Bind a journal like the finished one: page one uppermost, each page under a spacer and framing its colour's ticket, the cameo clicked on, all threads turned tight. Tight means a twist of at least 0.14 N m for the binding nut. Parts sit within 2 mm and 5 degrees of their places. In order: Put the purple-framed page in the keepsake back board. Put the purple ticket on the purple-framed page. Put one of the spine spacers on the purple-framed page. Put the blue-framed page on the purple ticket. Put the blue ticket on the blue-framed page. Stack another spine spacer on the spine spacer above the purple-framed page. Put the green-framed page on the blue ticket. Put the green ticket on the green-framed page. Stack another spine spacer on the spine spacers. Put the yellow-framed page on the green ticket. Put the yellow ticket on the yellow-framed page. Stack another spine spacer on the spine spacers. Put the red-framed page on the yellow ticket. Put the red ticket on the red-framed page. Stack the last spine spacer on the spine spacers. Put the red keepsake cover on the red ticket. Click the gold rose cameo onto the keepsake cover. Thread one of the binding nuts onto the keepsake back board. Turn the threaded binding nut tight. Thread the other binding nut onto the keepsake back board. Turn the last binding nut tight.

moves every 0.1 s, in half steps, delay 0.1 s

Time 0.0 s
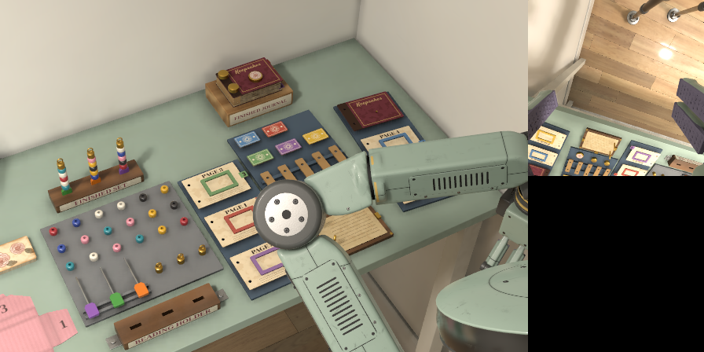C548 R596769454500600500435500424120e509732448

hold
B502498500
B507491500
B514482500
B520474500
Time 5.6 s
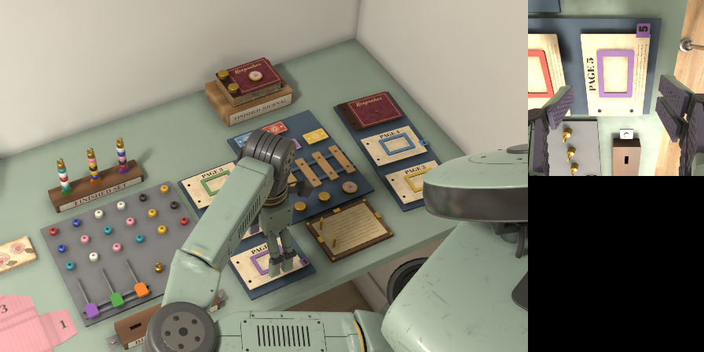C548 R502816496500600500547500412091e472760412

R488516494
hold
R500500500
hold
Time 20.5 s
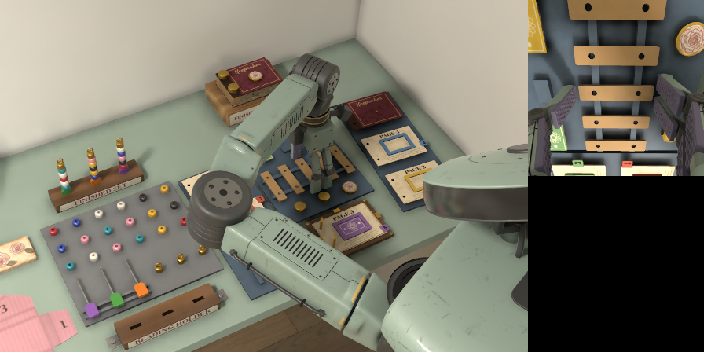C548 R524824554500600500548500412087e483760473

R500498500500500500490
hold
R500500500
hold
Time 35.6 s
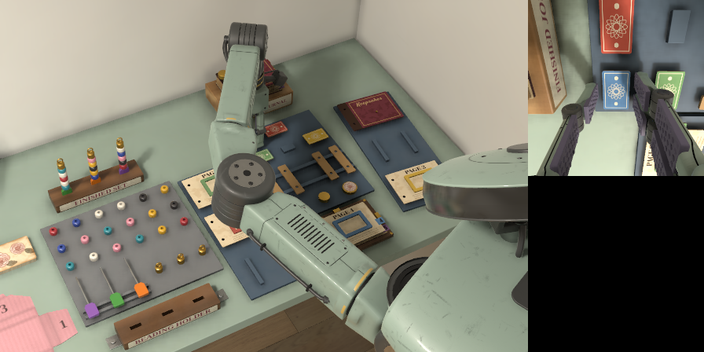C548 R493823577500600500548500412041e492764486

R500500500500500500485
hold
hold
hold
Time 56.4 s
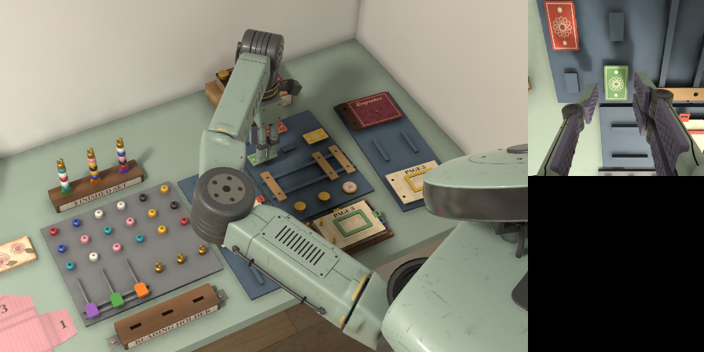C548 R500817564500600500547500412040e485760475

R500526500500500502500
R500528500
R500522500
hold
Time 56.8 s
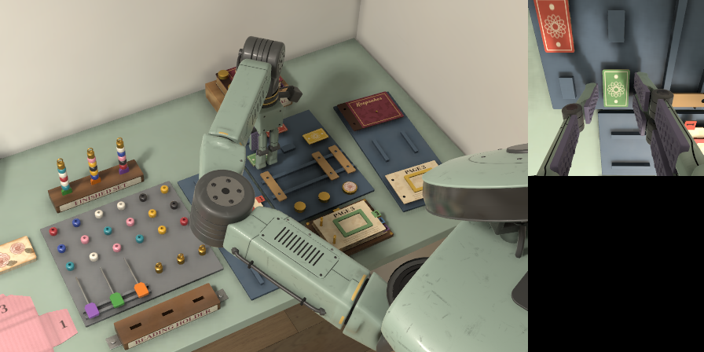C548 R500822564500600500547500412040e484762475

hold
R500500500
R500500500500500500485
hold
hold
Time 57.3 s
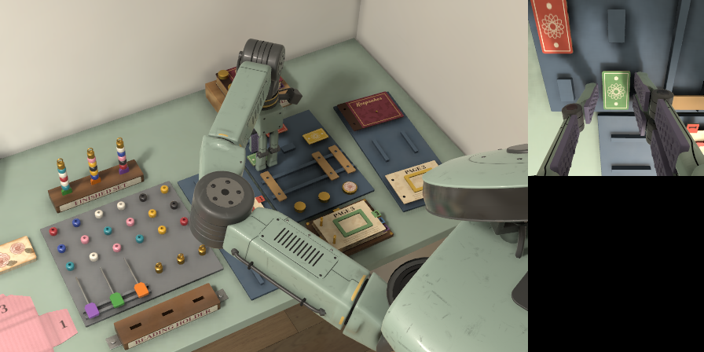C548 R500823564500600500547501412039e484763475

hold
hold
hold
hold
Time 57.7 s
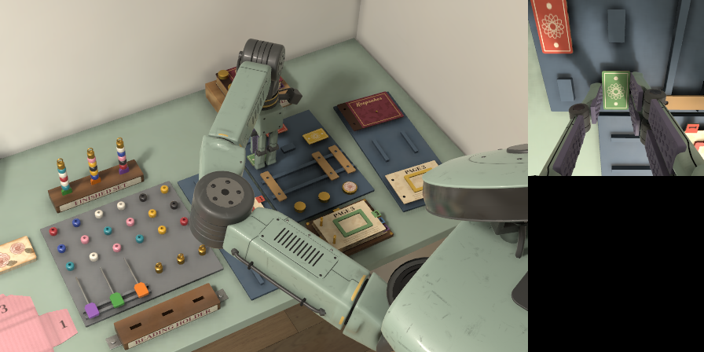C548 R500823564500600500547500412030e484763475

hold
R500484500
R504466498
R516452484
R534452466
R554466446
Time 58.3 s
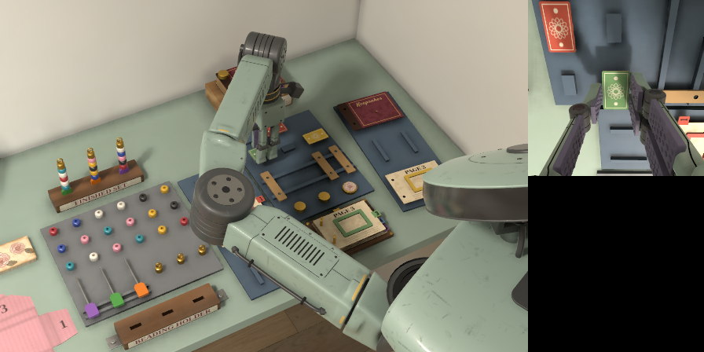C548 R502816562499600501547501412030e483758472

R566486434
R574500426
R576502424e482498462
R576500424
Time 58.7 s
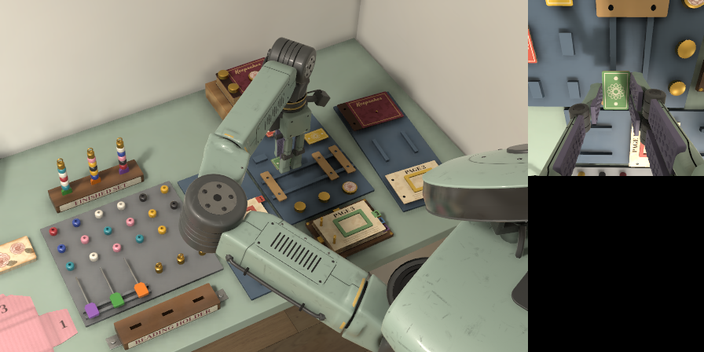C548 R514813550499600501547501412030e481755466

R578500424
R578500424
R576502426
R570510428
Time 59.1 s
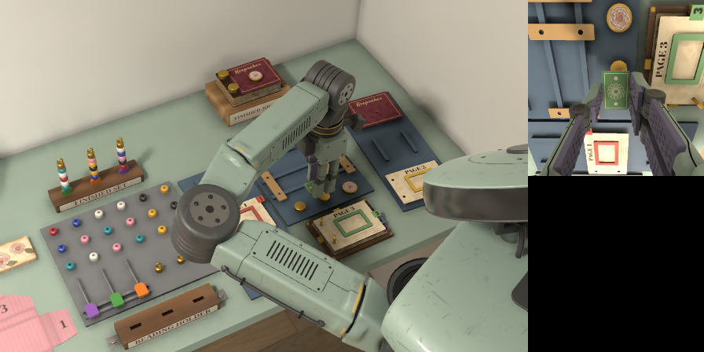C548 R530813534499600501547501412030e478754460

R562516438
R548520454
R532518472
R514512486
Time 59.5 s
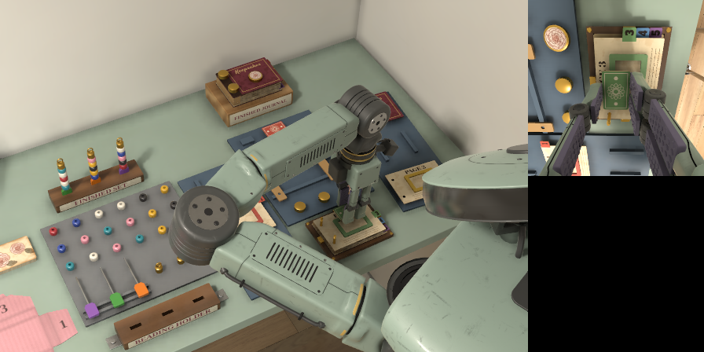C548 R543815521499600501547501412030e478752458

hold
hold
hold
R500506502
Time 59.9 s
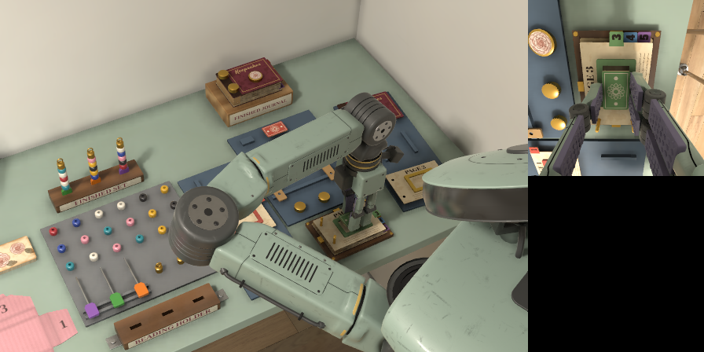C548 R544817520500600500547500412030e478753458

R500514500500502498500
R502516500
R500512500
R500506502
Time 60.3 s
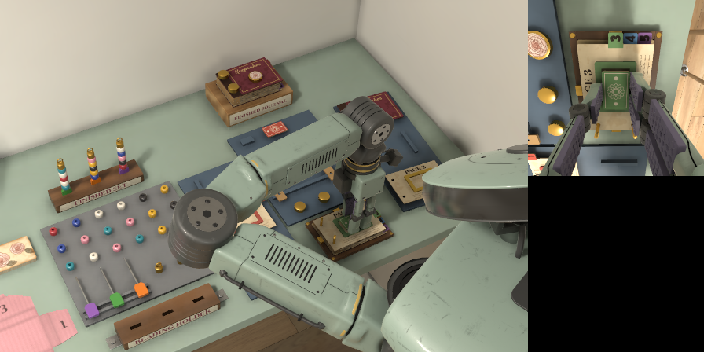C548 R545819520501600500547500412030e478754459

hold
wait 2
R500500498
hold
hold
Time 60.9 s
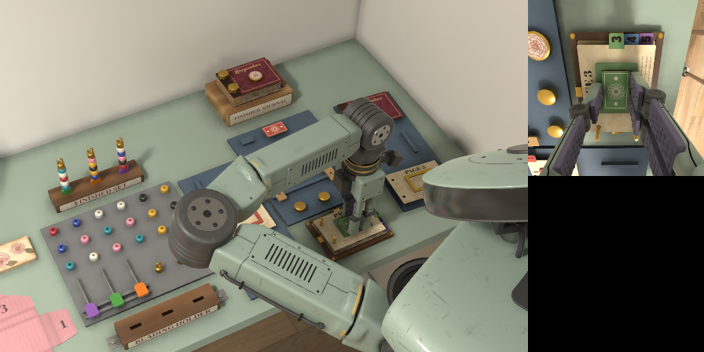C548 R545820520500600500547500412030e478755459

R498500500500500500510
R498500500500500500507
hold
hold
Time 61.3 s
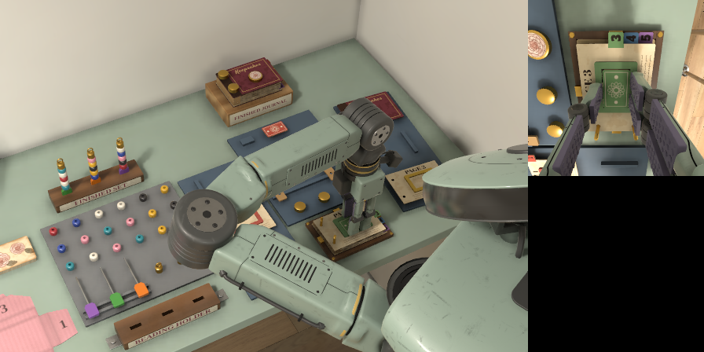C548 R544820520500600500547500412034e478755458

hold
hold
R500480500500500500540
R494462504500500500540
R470454520500500500540
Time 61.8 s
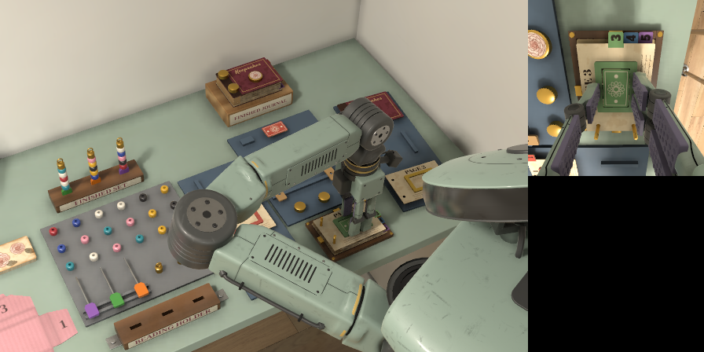C548 R544817520500600500547500412041e478753458

R444464536500500500540
R422480550500498500539
R410492559
R404500561
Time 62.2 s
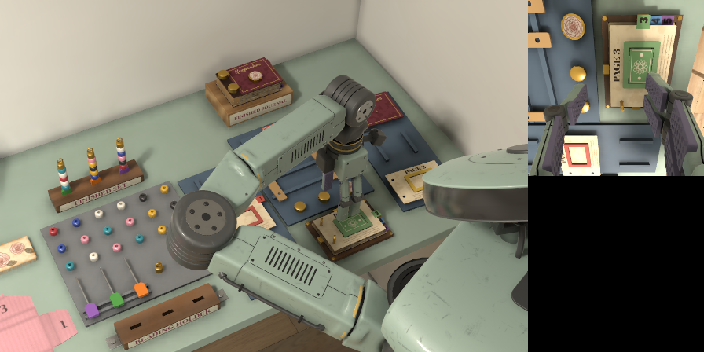C548 R534811526501600500547500412069e477752456

R402504563500500502500
R410516557
R422530550
R444536536
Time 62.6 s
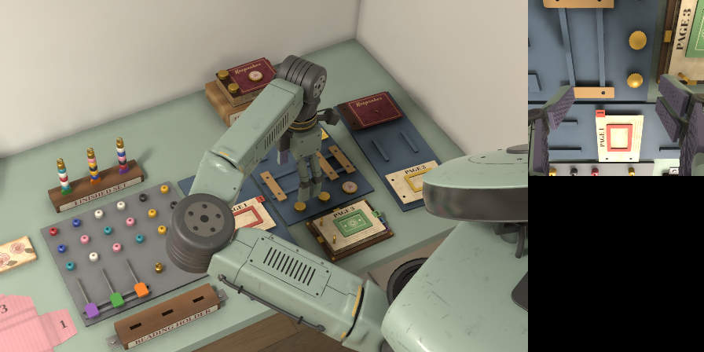C548 R515812539501600500547499412091e477755457

R468534522
R486522510
hold
hold
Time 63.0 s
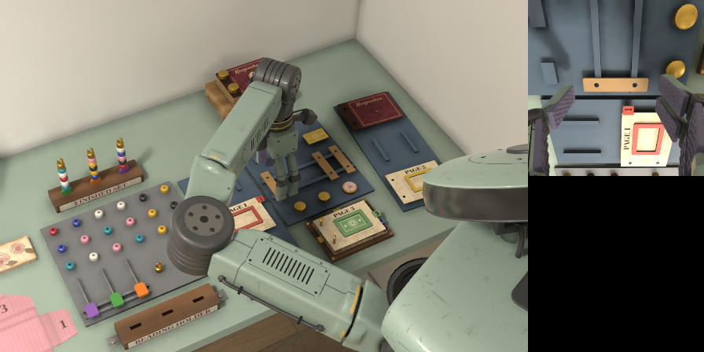C548 R507818544500600500547500412091e477759459

hold
R500514500500500500496
R500526500
R502530500
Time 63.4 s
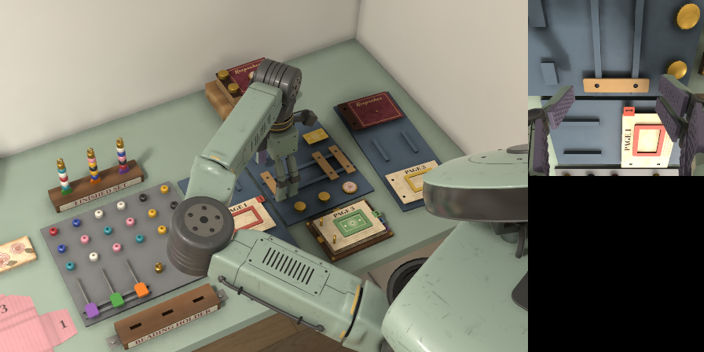C548 R507819544500600500547500412090e477760459

R502520500
R500510500
hold
R500500500
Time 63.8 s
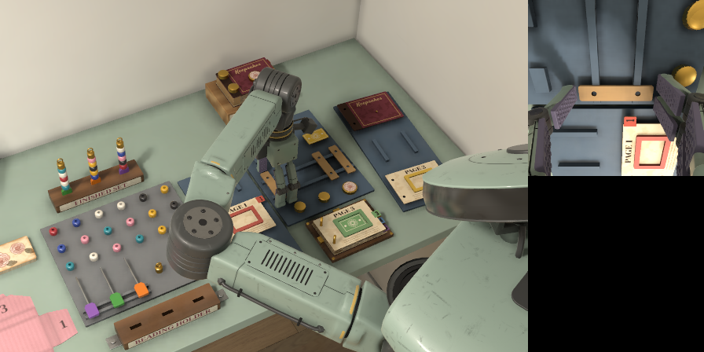C548 R507824544500600500547500412087e476762459

R500500500500500500490
hold
R500500500
hold
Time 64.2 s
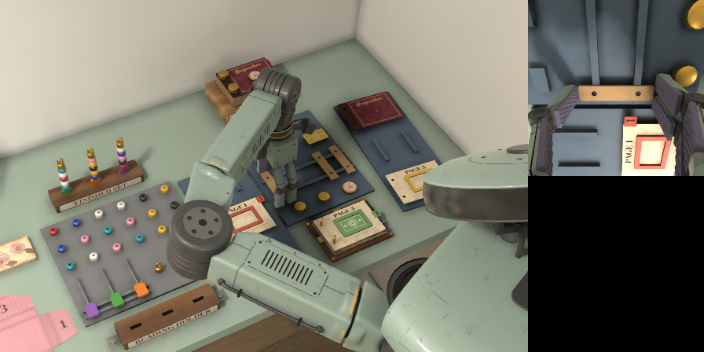C548 R507824544500600500547500412081e476762459

hold
hold
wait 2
R500482500
R502464498
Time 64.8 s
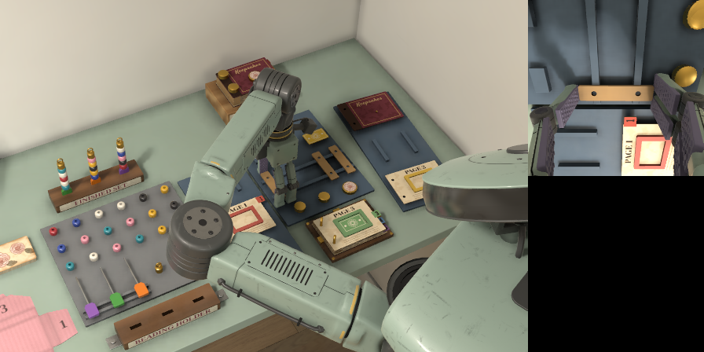C548 R507824544500600500547500412081e476762459

R512448486
R526446468
R544462446
R558482428
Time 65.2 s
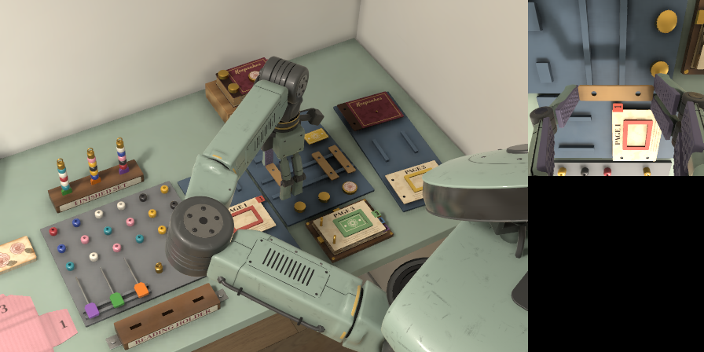C548 R510813540500600500547501412081e476757457

R566498418e488496458
R568500418
R564504422
R560508428
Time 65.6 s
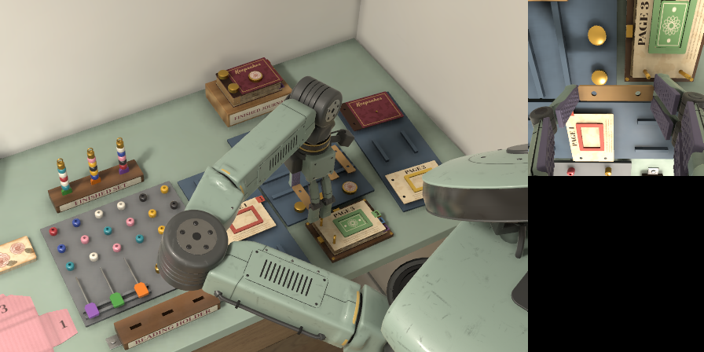C548 R524812523499600501547501412081e474754448

R544510448
R528510466
R514508484
hold
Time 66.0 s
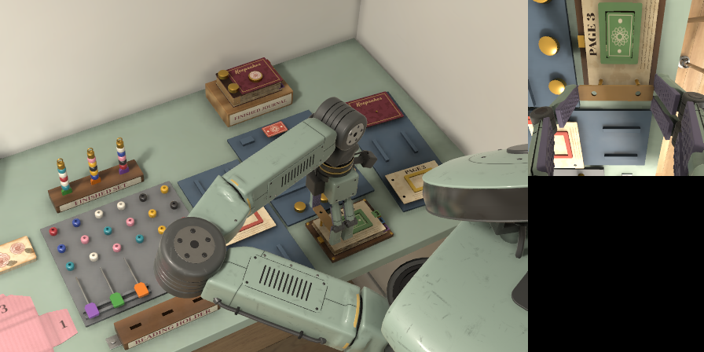C548 R532814513500600500547500412081e474754444

R500500500
hold
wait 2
R500504500
R500508500
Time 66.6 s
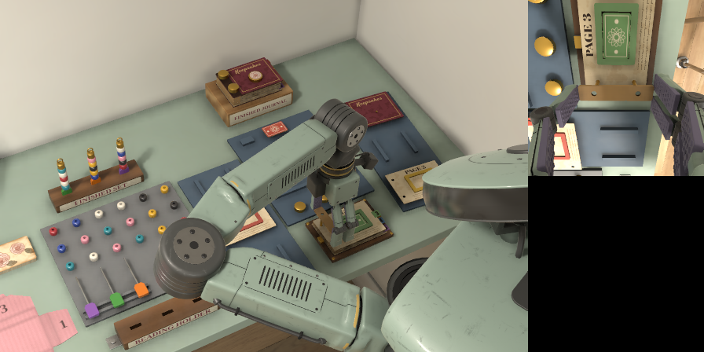C548 R532815513500600500547500412081e474754444

R500512500
R500516500
R500522500
R500526500
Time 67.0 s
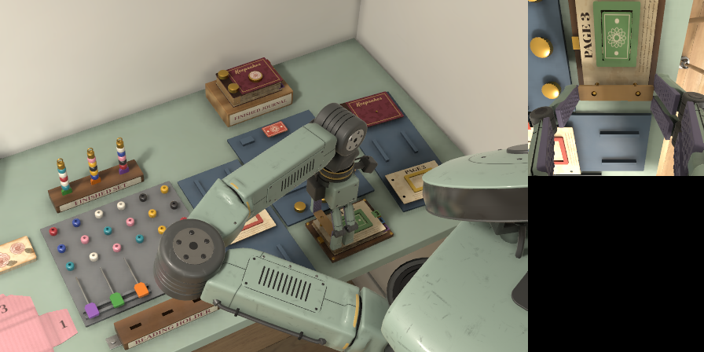C548 R532817513500600500547500412081e473755444

R500524500
R500520500
hold
hold
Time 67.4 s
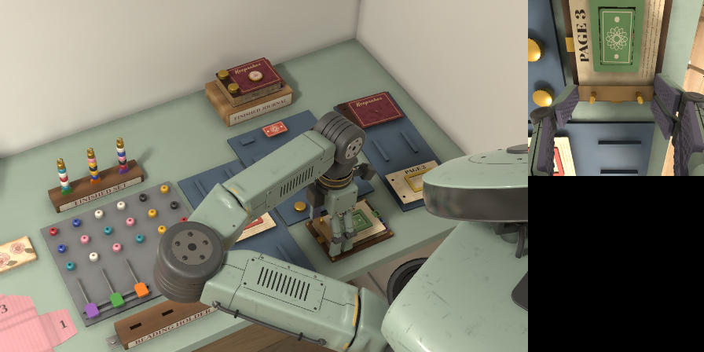C548 R532822513500600500547500412081e473757445

hold
R500500500
R500500500500502500510
R500500500500502500507
hold
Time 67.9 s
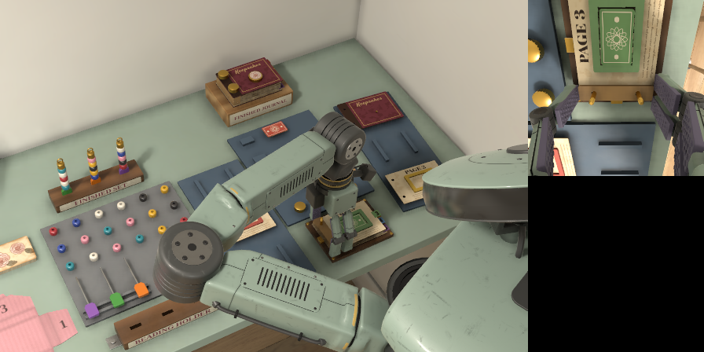C548 R532822513500600500547500412084e473757445

hold
hold
hold
R500482500500500500503
R506464504
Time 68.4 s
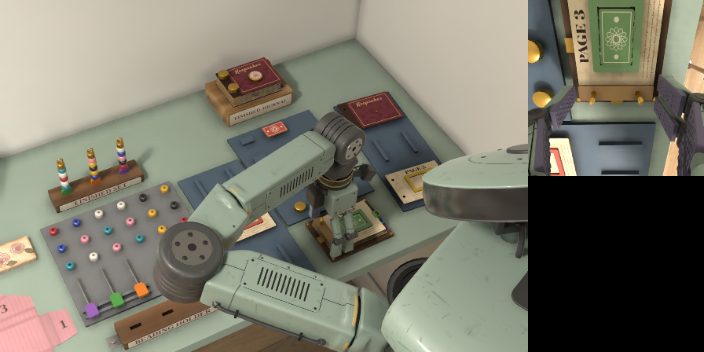C548 R532822513500600500547500411088e473757445

R524452518
R546458536500504500500
R568474552500506500500
R582490564500506500500
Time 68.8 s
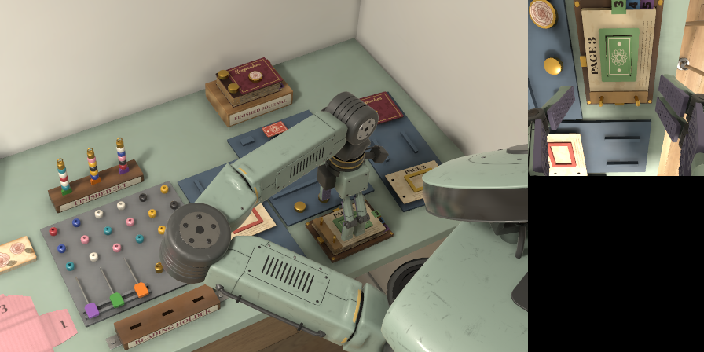C548 R538813518500600500545500411091e475753450

R590500569500506500500
R590502569
R590500569502504500500
R588502568502506500500
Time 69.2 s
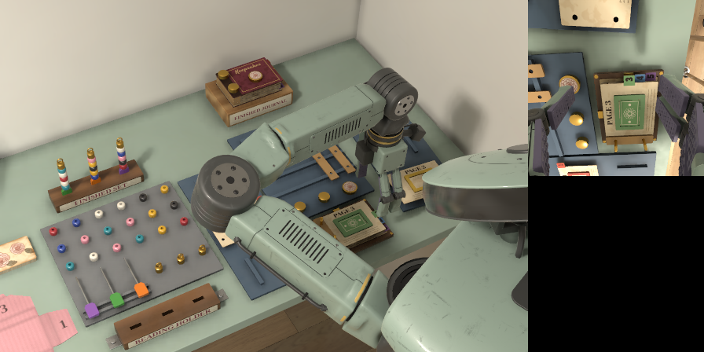C548 R557813532500600499542500409091e486750472

R582512564502506500500
R572524556502506500500
R552530540
R530528524502502498500
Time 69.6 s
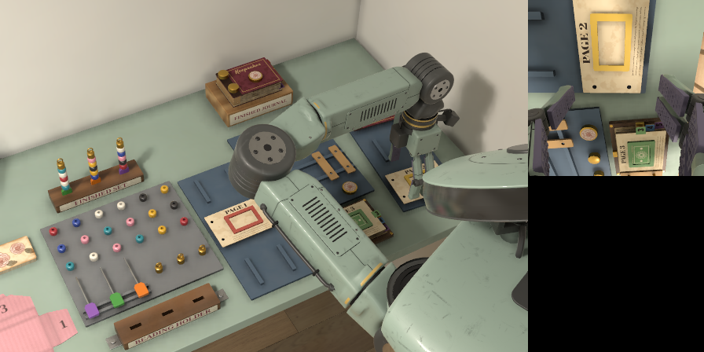C548 R573816544499600500538500408091e500751489

R512518510
hold
hold
R498500500500500500500
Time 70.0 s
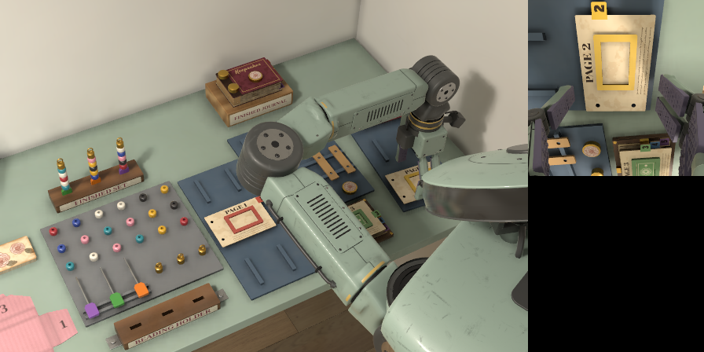C548 R576819546500600500538500407091e503753493

hold
R500508500
R500522500
R500528502
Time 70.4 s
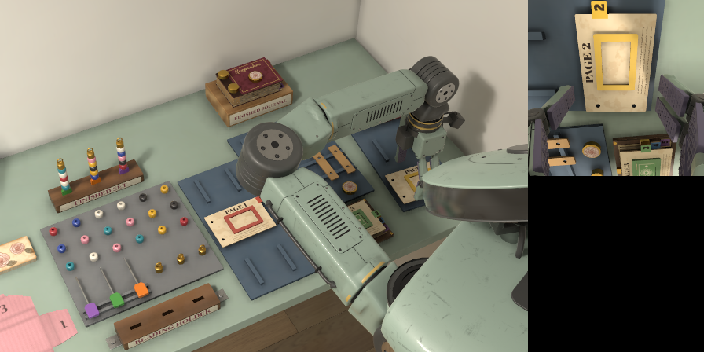C548 R576820546500600500538500407091e503753493

R500526502
R502516500500498500500
hold
hold
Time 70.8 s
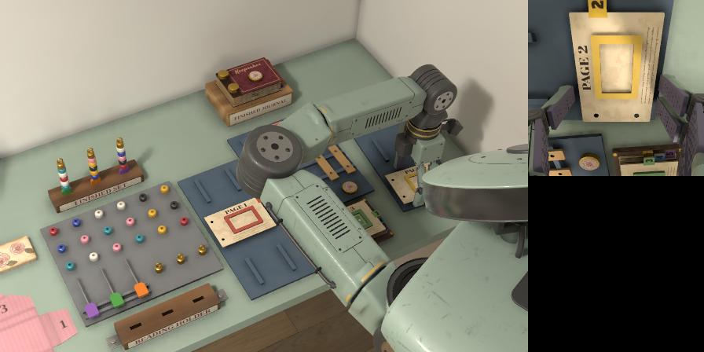C548 R576824547500600500538500408091e503756494

hold
R498500500500500500486
hold
R500500500
hold
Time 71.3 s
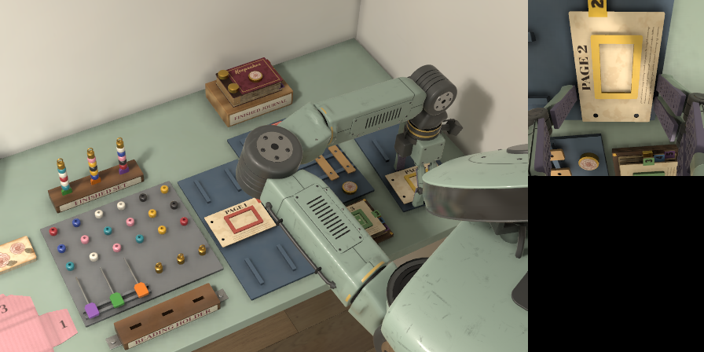C548 R576824547500600500539500408084e503756494

hold
hold
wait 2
R500484500
R498466498
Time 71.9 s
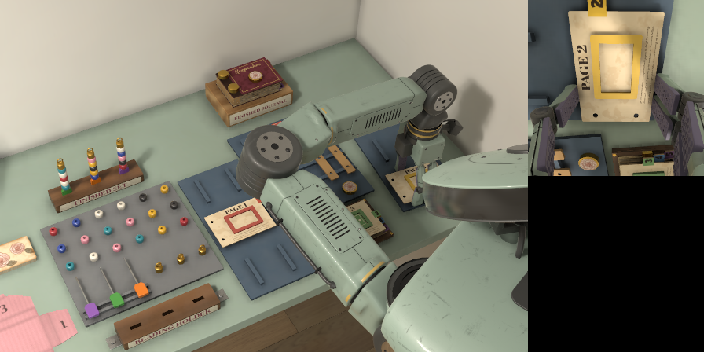C548 R576824546500600500539500408081e503756494

R488448492500498500500
R474442480
R452460462500496500500
R432480446500494500500e440496436
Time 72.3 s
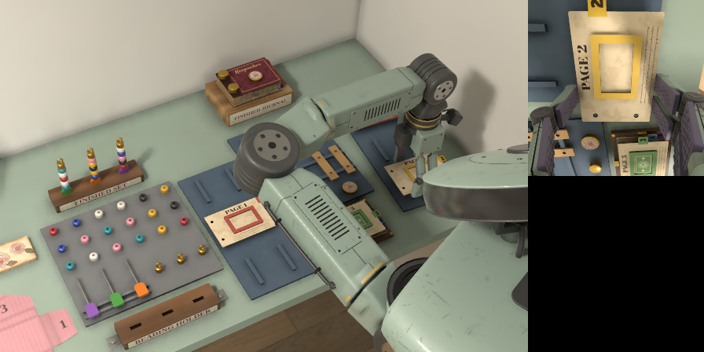C548 R573815545500600500539500408081e501751491

R422496436498494500500e432504424
R420500436498494500500
R418502434498494500500
R420500436498494500500
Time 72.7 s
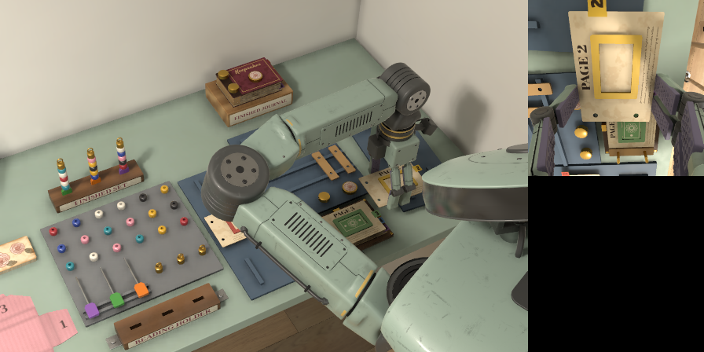C548 R558812533500600501543501410081e488750475

R426504440498496500500
R432508446498496502500
R452510460
R468510474500498500500
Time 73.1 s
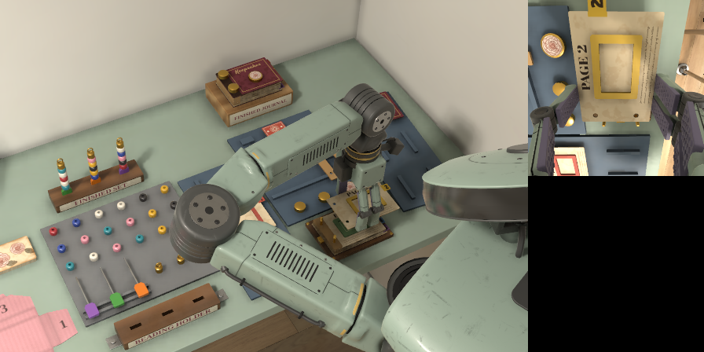C548 R543813520500600501546500411081e478752457

R484506486500498500500
hold
hold
hold
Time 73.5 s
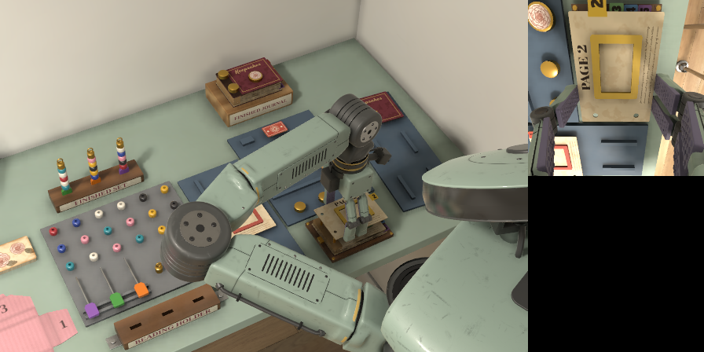C548 R538814516500600500547500412081e476753451

R500504500
R500508500
R500512500
R500516500
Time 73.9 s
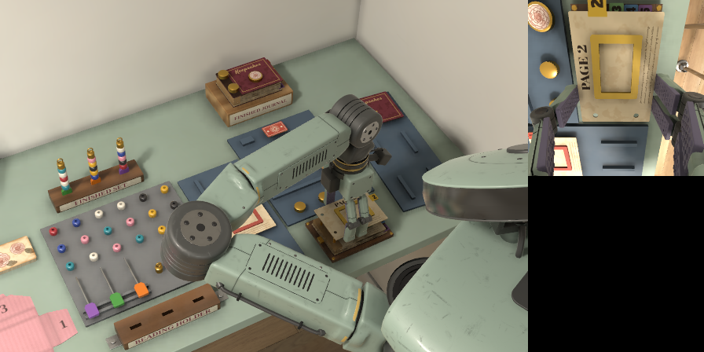C548 R538815516500600500547500412081e476753451

R500522500
R500526500
R500524500
R500516500
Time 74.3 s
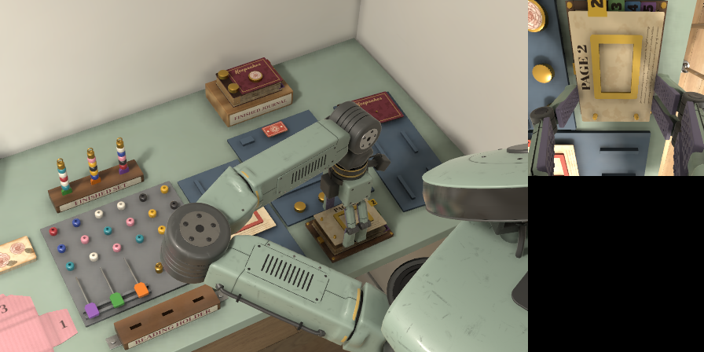C548 R538820516500600500547500412081e475755452

R500508500
hold
hold
R500500500500500500510
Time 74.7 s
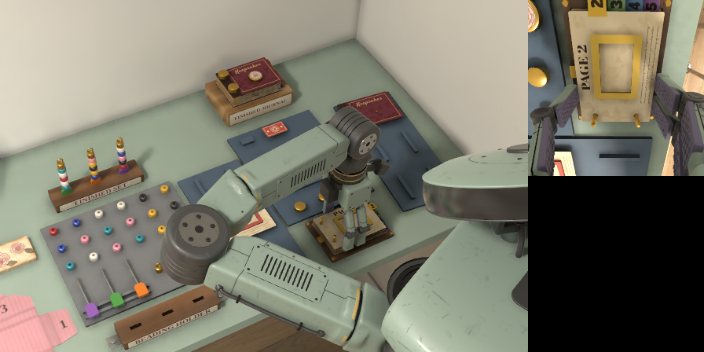C548 R538822516500600500547500412081e475756452

R500500500500500500508
hold
hold
hold
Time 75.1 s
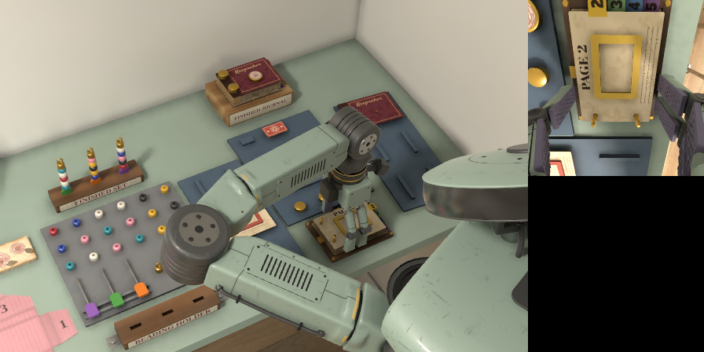C548 R538822516500600500547500412089e475756452

hold
R500482502
R500464506
R496450522
R492448546500500500460
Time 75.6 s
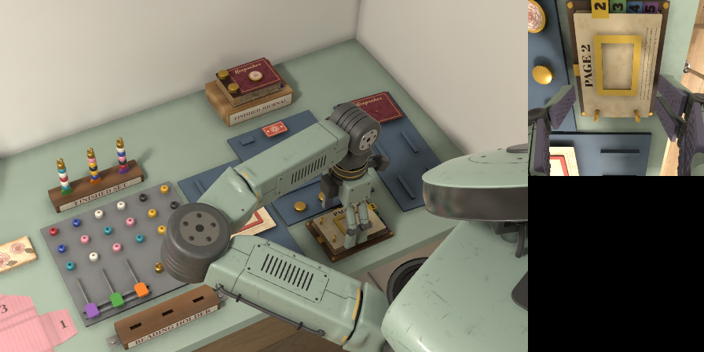C548 R538817517500600500547500412089e476753453

R488466576500500500460
R485486598500500500460
R485500606500502500460
R483500612500502500465
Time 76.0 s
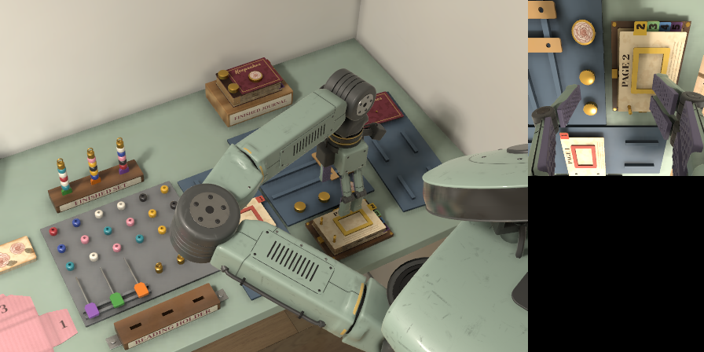C548 R536811534500600500547500412070e481752465

R483502610
R483502610
R483502610
R483504608
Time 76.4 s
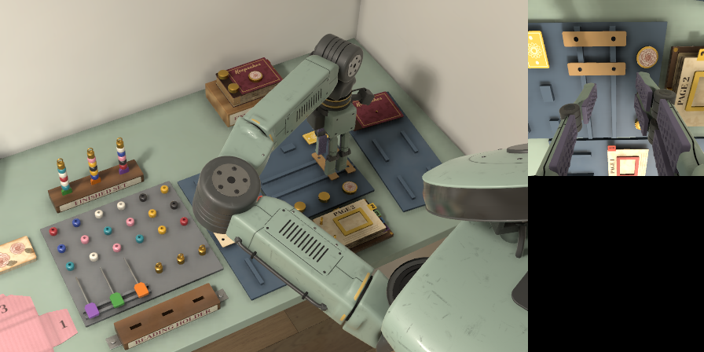C548 R533811557501600499547499411040e490754480

R483514600
R485526590
R490532564
R494530538
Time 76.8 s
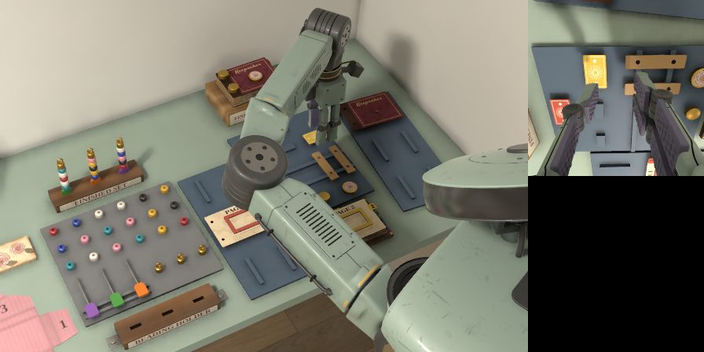C548 R530813574501600499547499412040e498757490

R496518516
hold
hold
hold
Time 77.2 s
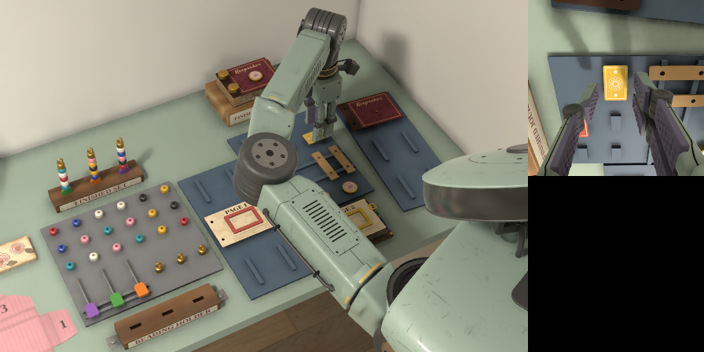C548 R529817579500600500547500411040e501760494

R500514500
R500528502500498500500
R500530502
R500520500
